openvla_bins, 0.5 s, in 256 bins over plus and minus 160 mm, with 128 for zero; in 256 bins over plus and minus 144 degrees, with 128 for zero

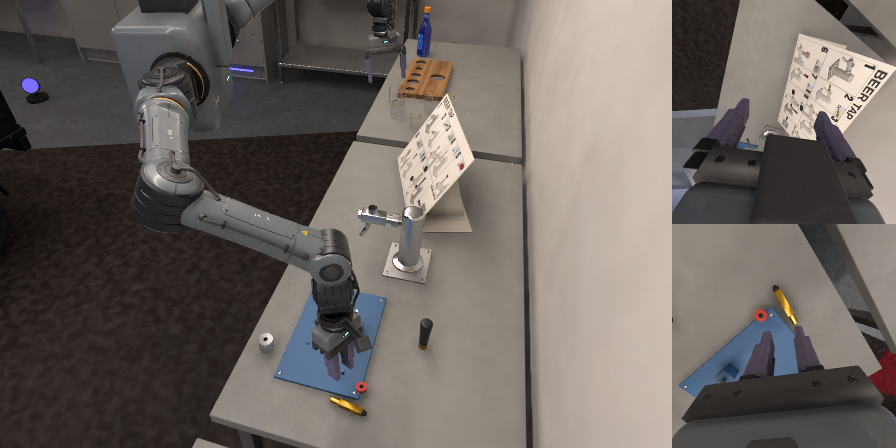R 10 297 963, 8 86 50, -70 40 -58, 30. L 161 -470 1470, 13 83 55, 99 -11 -6, 94. Base. Camera 942, -1 -76 -64

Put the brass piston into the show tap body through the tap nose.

127 162 130 135 113 121 81 128 128 128 128 128 128 255 128 128 128
